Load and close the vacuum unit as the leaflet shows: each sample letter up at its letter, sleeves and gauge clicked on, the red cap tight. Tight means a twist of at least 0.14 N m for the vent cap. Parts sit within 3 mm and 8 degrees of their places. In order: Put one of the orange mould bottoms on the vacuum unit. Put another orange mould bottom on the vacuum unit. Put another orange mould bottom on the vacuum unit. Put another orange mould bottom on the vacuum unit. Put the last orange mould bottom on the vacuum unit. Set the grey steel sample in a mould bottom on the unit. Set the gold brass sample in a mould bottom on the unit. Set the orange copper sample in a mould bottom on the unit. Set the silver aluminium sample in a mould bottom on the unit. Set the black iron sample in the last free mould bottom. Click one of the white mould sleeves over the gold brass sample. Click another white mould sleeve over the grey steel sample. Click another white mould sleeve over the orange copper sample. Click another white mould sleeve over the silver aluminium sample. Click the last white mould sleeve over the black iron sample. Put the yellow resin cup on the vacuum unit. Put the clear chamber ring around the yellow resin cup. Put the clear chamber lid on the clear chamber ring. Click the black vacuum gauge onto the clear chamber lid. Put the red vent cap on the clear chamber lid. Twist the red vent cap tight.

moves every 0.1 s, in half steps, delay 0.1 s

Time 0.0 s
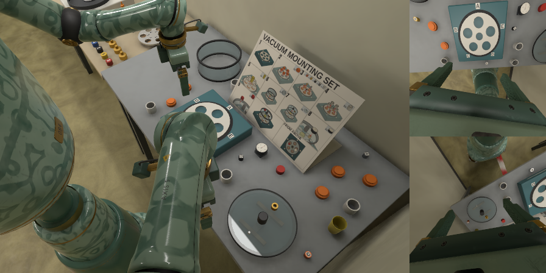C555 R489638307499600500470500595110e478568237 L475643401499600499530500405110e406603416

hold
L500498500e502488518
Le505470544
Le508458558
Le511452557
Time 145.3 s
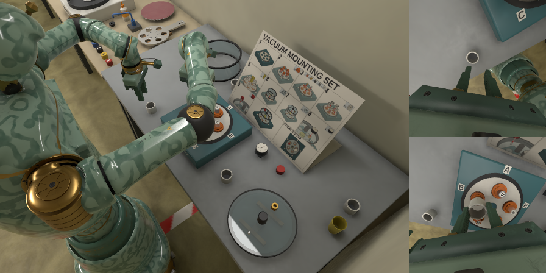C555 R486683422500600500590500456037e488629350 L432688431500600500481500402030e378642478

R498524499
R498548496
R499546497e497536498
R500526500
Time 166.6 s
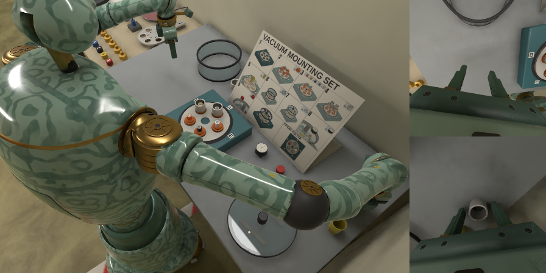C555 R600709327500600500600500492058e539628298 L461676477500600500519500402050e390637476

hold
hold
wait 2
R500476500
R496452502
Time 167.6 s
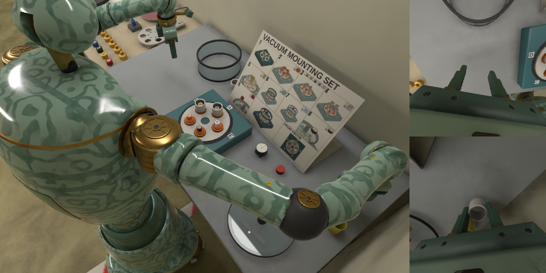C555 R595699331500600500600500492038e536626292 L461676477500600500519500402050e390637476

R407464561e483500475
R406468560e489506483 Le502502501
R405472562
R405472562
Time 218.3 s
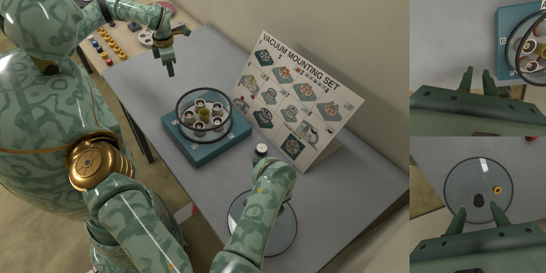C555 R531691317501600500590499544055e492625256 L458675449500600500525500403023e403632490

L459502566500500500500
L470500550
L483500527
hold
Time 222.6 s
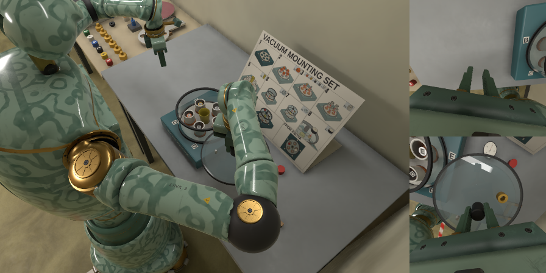C555 R512672359500600499593499464028e514613287 L451676462500600500525500403023e387633494

R464472577503538499500
R464472577501538498500
R464472577500536500500
R463476579502536501500
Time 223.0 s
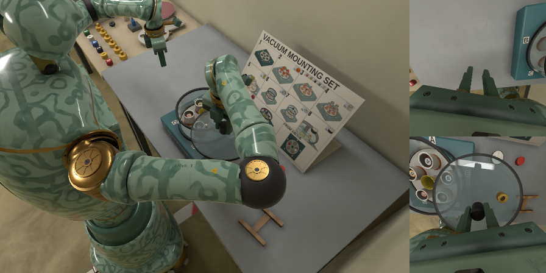C555 R505667375500600500579500439028e518611304 L451676462500600500525500403023e387633494

R463478579503538499500
R464480577503538499500
R464484577502536501500e490492584
R464490577500536500500e487496582
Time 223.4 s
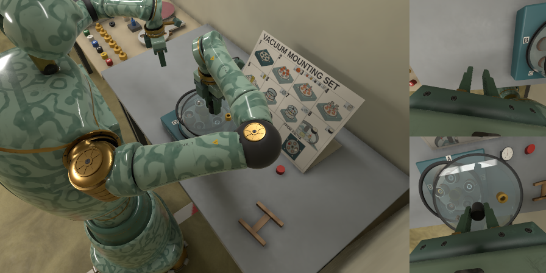C555 R498663392500600500559500419028e519610323 L451676462500600500525500403023e387633494

R469504570501536498500e485508578
R473518559503532499500e487514561
R484528532502520501500
R495526511
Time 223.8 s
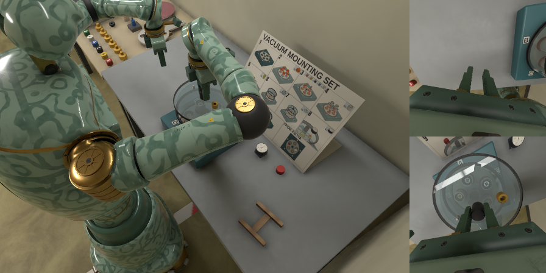C555 R491664407500600500536500407028e516611339 L451676462500600500525500403023e387633494

R500516500
R499506497
hold
hold
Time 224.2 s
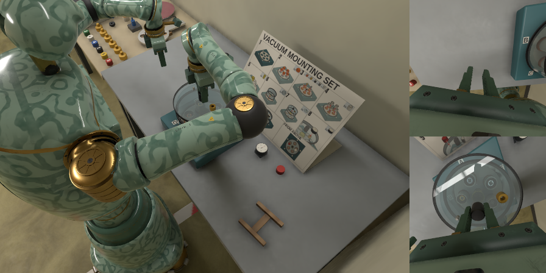C555 R490669408499600500533500405028e516614341 L451676462500600500525500403023e387633494

hold
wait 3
R498512499
R498528499
R498528499
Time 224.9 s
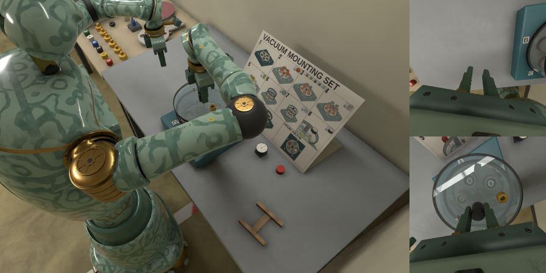C555 R490670408499600500533500405028e516614340 L451676462500600500525500403023e387633494

R498518499
R498512499
R498512499
R498506499
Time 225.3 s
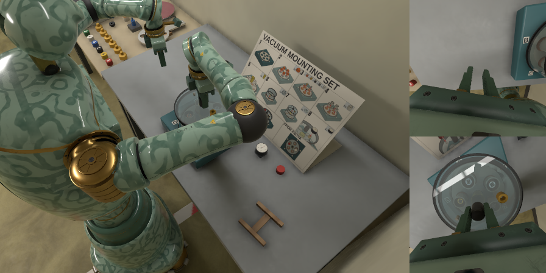C555 R490676408499600500533500406028e516618341 L451676462500600500525500403023e387633494

hold
hold
R498502499501500498516
R498500499
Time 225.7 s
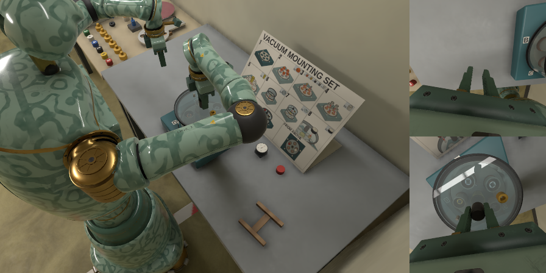C555 R490676408499600500533500406028e516618341 L451676462500600500525500403023e387633494

hold
hold
hold
hold
R501464498
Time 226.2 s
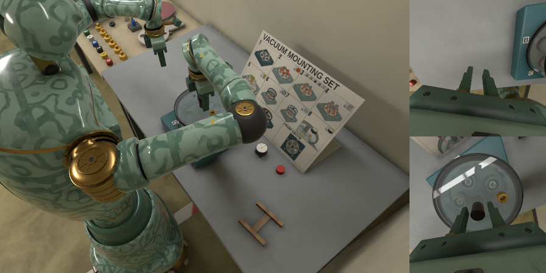C555 R490677408500600500533500406044e516618341 L451676462500600500525500403023e387633494

R505434496500498500500
R527436484500488500500
R553462470500478500518
R573488457500472500500
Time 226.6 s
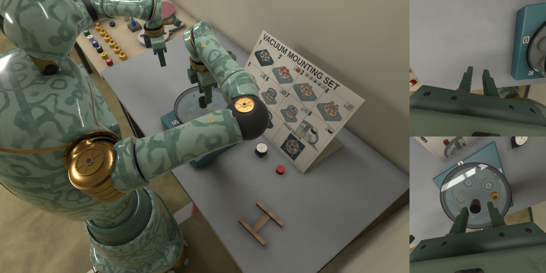C555 R494666406500600500538500408044e516612338 L451676462500600500525500403023e387633494

R582506451500468500500
R585520450498468499500
R584526452498468499500
R581532453498468499500
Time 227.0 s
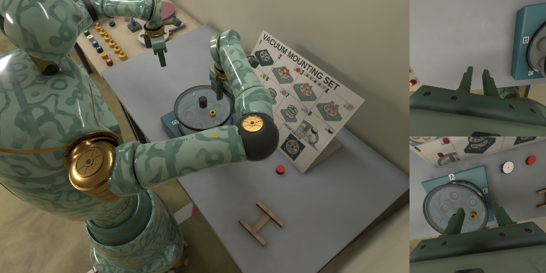C555 R511668396500600500558500419062e519611326 L451676462500600500525500403023e387633494

R578538453498468499500
R576546454500468500500
R573552457501468498500
R566560462499468497500
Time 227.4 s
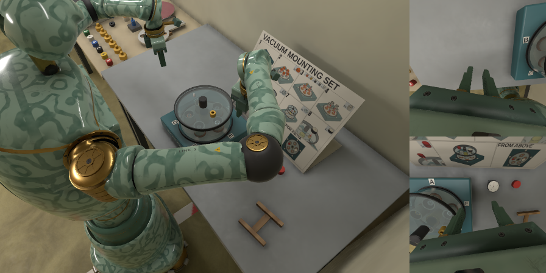C555 R528677387499600500576501435062e520614316 L451676462500600500525500403023e387633494

R554568468499468497500
R539570477500472500500
R521566485500478500500
R509552494501486498500
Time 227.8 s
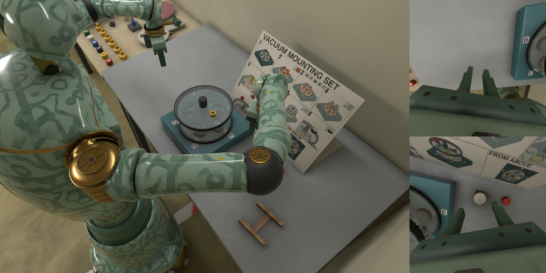C555 R538691381499600500588501453062e520621312 L451676462500600500525500403023e387633494

R501536498
R499518502
hold
hold
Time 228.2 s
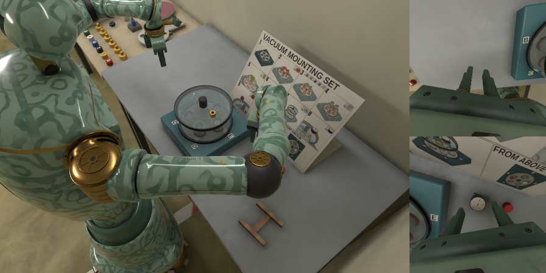C555 R539698380500600500590500457062e520625313 L451676462500600500525500403023e387633494

hold
R498498499
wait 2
R498512499
R498526496
R498534496
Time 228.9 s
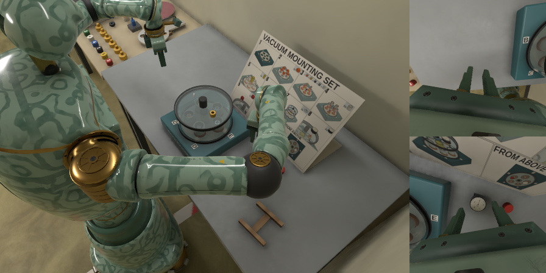C555 R539699380500600500590500456062e520625313 L451676462500600500525500403023e387633494

R499532497
R500526500
R498520499
R498510499
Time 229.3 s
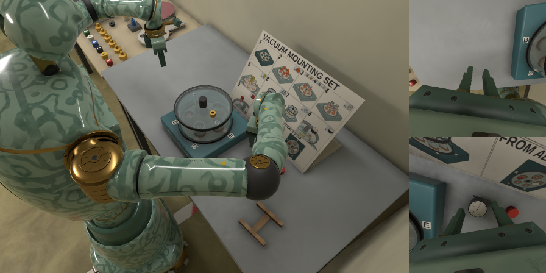C555 R539706380500600500590500456062e520629313 L451676462500600500525500403023e387633494

hold
hold
R500500500500500500467
hold
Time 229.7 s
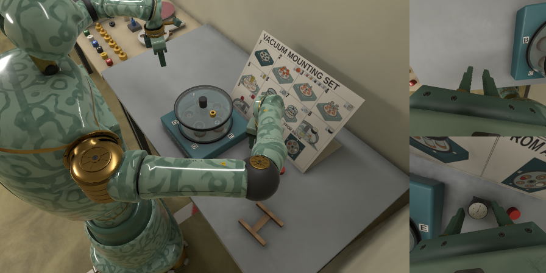C555 R539707380500600500590500456062e520630313 L451676462500600500525500403023e387633494

hold
hold
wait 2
R497476501
R497450501
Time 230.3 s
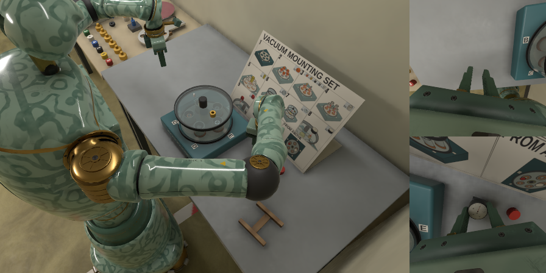C555 R539707380500600500590500456040e520630313 L451676462500600500525500403023e387633494

R487424506
R472412510500498500500
R457406518
R445408522499498502500
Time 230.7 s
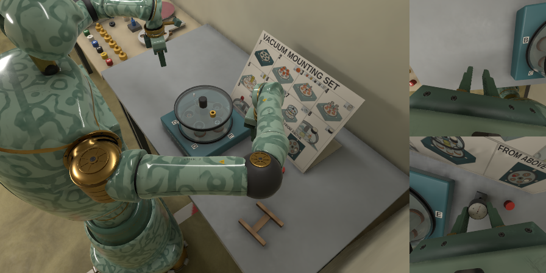C555 R536693381500600501590500457040e520623312 L451676462500600500525500403023e387633494

R435410527499496502500
R428414530
R425418530
R423422531499498502500
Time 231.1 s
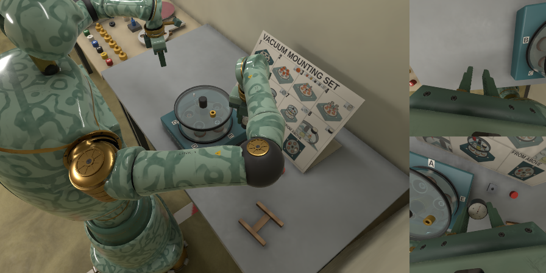C555 R523675386500600501591500459040e519613314 L451676462500600500525500403023e387633494

R420426531499496502500
R419432533500496500500
R423450531
R435470527500498500500
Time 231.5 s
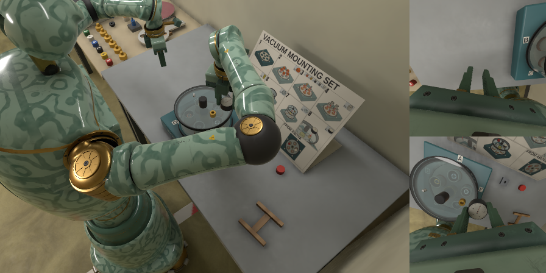C555 R507659393500600500592500461040e518604321 L451676462500600500525500403023e387633494

R461498515
R487516506
R498518499
R501510498
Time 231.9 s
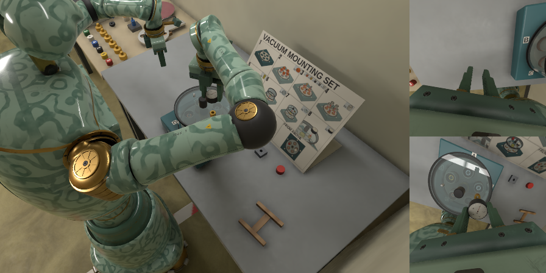C555 R498658397501600500592499462040e517603327 L451676462500600500525500403023e387633494

hold
hold
hold
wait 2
R496518499
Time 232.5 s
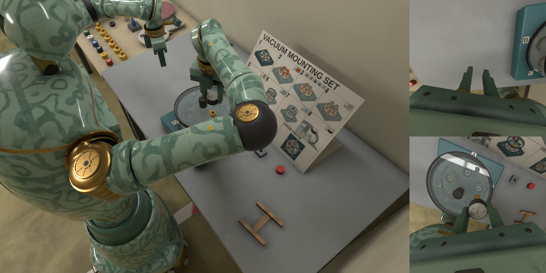C555 R498659397500600500592500462040e517604327 L451676462500600500525500403023e387633494

R494536498
R497544498
R498540499
R498530499
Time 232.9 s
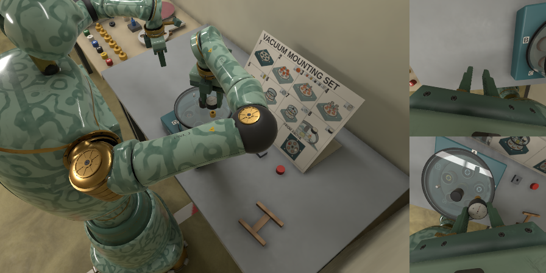C555 R498665397500600500592500462040e518608327 L451676462500600500525500403023e387633494

R498520499
R500514500
R500512500
R498508499
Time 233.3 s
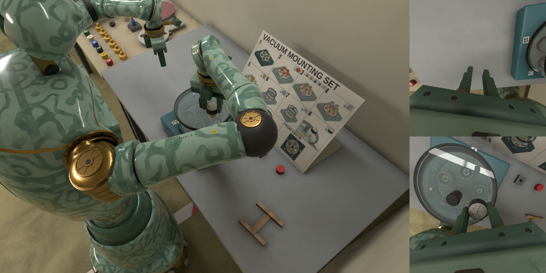C555 R498670397500600500592500462040e518611328 L451676462500600500525500403023e387633494

hold
hold
hold
R498504499
R498510499
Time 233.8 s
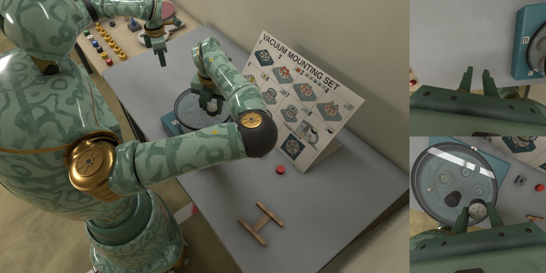C555 R498672397501600500592500462040e518611328 L451676462500600500525500403023e387633494

R500512500
R500514500
R500520500
R500524500
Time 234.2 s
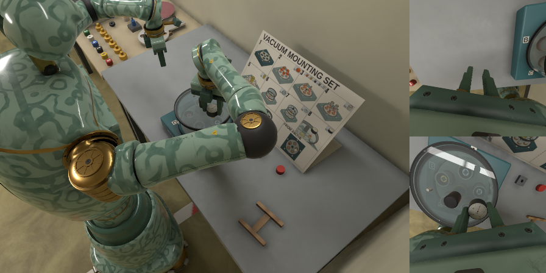C555 R498673397501600500592499462040e519612328 L451675462500600500525500403023e387633494

hold
hold
R498512499
R498500499
R498496499
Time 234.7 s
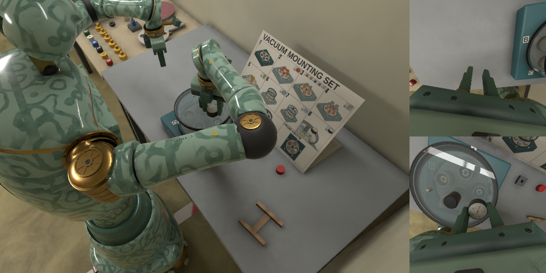C555 R498673397501600500592500462040e519612328 L451676462500600500525500403023e387633494

R497492501
R497490501
hold
hold
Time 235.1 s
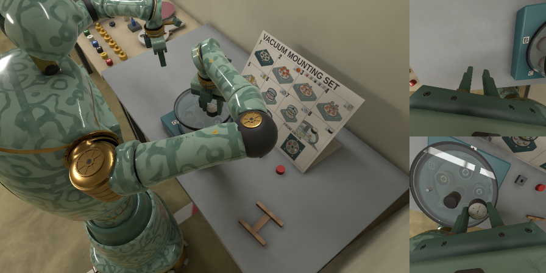C555 R498672397501600499592499462040e518612328 L451676462500600500525500403023e387633494

hold
R498500499
R498506499
hold
R498502499499500502510
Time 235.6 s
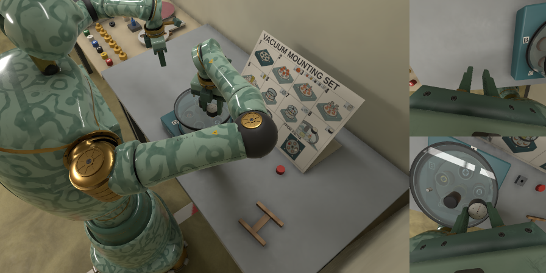C555 R498673396501600500592500462040e519612327 L451676462500600500525500403023e387633494

hold
R500500500
hold
hold
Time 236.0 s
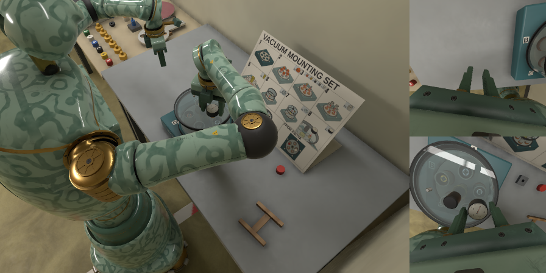C555 R498673397500600500592500462050e519612328 L451676462500600500525500403023e387633494

hold
R498478499
R501456498500496500500
R515450488500484500500
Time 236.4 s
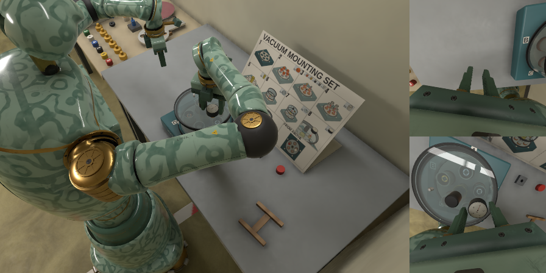C555 R498670397500600500593500462050e518611328 L451676462500600500525500403023e387633494

R530460479500470500497
R546480470500462500500
R555500464498462499500
R556512462498462499500
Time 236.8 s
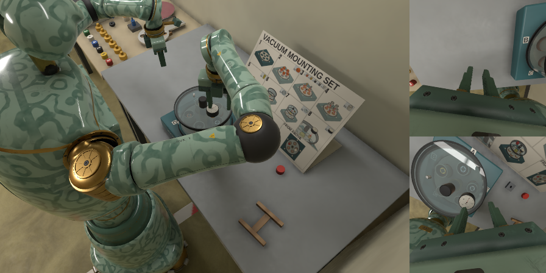C555 R505664392500600500599500484047e518606322 L451676462500600500525500403023e387633494

R555518464500462500500
R555522464500462500500
R552524464498462499500
R552528464498462499500
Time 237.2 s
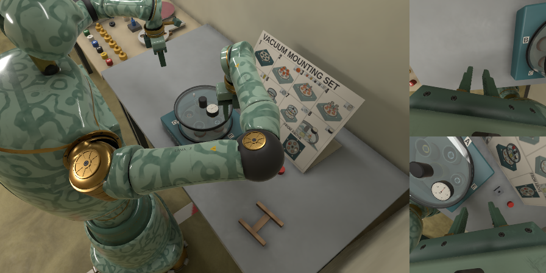C555 R517668384500600500599500511047e518607313 L451676462500600500525500403023e387633494

R551528466500460500500
R551530466500462500500
R551532466500462500500
R551534466498462499500
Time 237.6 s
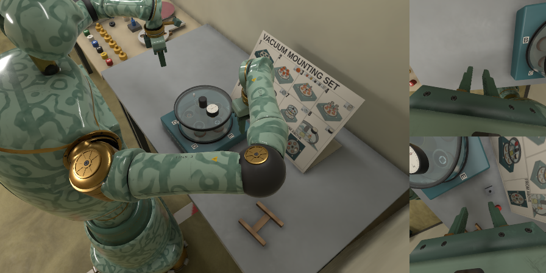C555 R528674377499600500592501539047e518610307 L451676462500600500525500403023e387633494

R548534467499462497500
R547534468501460498500
R548536467500460500500
R547538468498462499500
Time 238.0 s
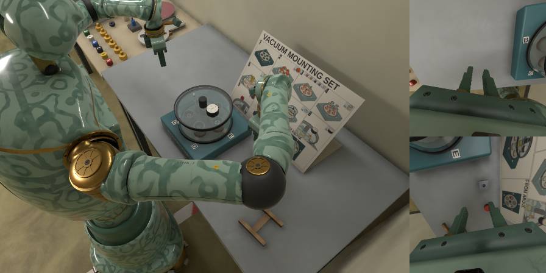C555 R538682370500600500577500564047e518613302 L451676462500600500525500403023e387633494

R546538470498462499500
R543540471500462500500
R542544472500462500500
R535550475500462500500
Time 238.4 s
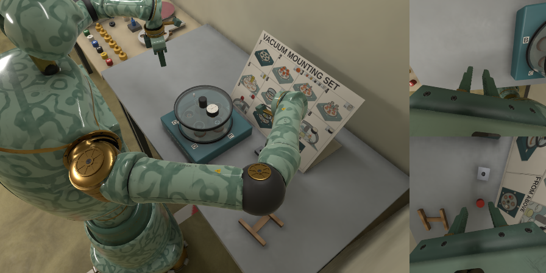C555 R548691364499600500556500583047e518617301 L451676462500600500525500403023e387633494

R528550480501464498500
R515544488499478497500
R505534496
R500518500
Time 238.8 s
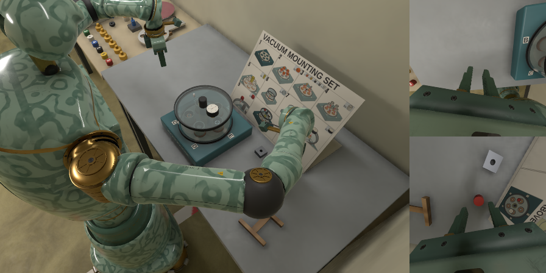C555 R553701361500600500538500593047e519621302 L451676462500600500525500403023e387633494

hold
hold
hold
hold
R499522502
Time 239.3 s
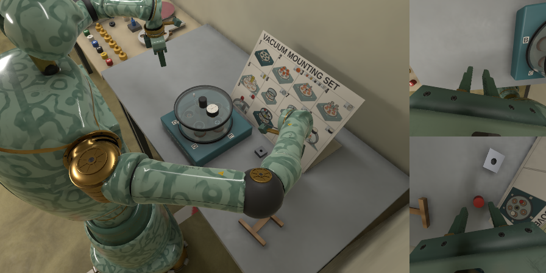C555 R553703361500600500538500592047e519623302 L451676462500600500525500403023e387633494

R499544504
R498542503
R499524502
hold
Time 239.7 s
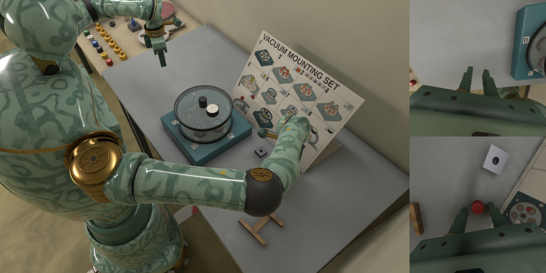C555 R553710361500600499538500592047e519626304 L451676462500600500525500403023e387633494

R498502499
hold
R500500500500500500469
hold
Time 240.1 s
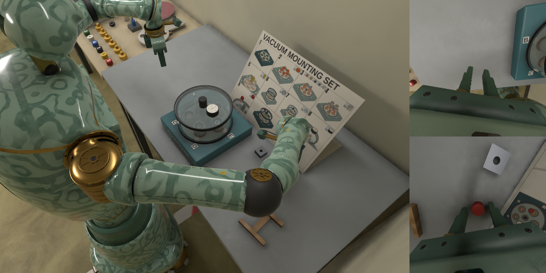C555 R553711361500600500538500592044e519627304 L451676462500600500525500403023e387633494

hold
hold
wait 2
R498476499
R497450501500496500500
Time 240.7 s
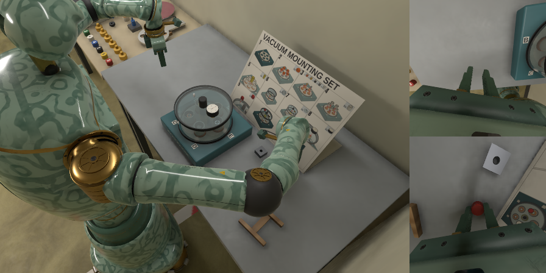C555 R553710361500600499538500592027e519627304 L451676462500600500525500403023e387633494

R487430508502484501500
R474422521499470502500
R462424533499464502500
R452430540499462502500
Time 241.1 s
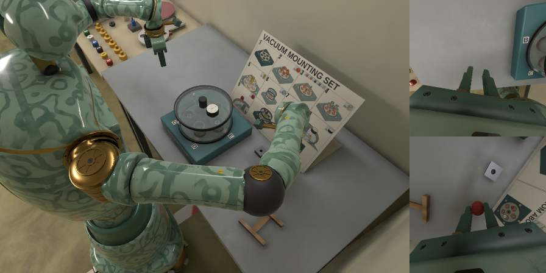C555 R549696364500600500524500597027e519620302 L451676462500600500525500403023e387633494

R444438545500460500500
R440442549500460500500
R437446549499460502500
R436448551499462502500
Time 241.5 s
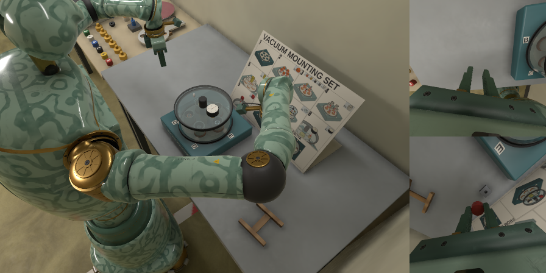C555 R538683374501600500495500600027e519612305 L451676462500600500525500403023e387633494

R437452552500462500500
R435456553500460500500
R433456555501460503500
R433458555501462503500
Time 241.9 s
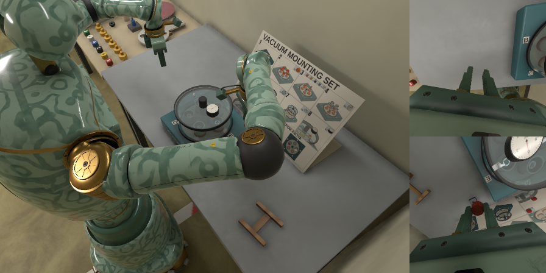C555 R524673385501600500466501594027e518606313 L451676462500600500525500403023e387633494

R433460555500462500500
R431464555500462500500
R431464555500462500500
R431466555502460501500
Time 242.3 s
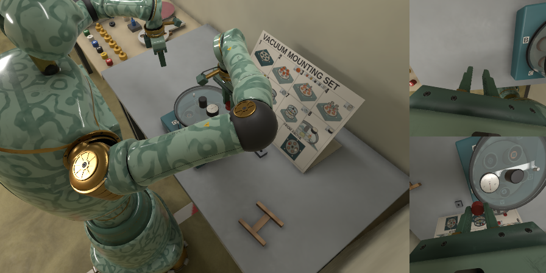C555 R510665397500600500441501581027e516600324 L451676462500600500525500403023e387633494

R430470557502460501500
R430472557500462500500
R429476558500462500500
R430484557500462500500
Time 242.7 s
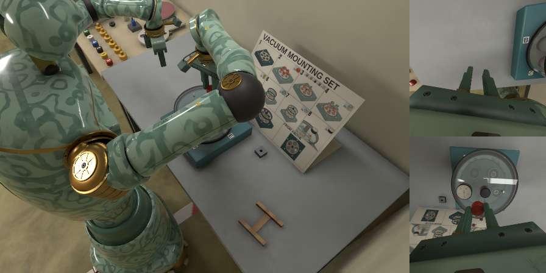C555 R495658409501600500421501561027e512596337 L451676462500600500525500403023e387633494

R436502551502464501500
R447518542502468501500
R469528525502480501500
R489526510500492500500
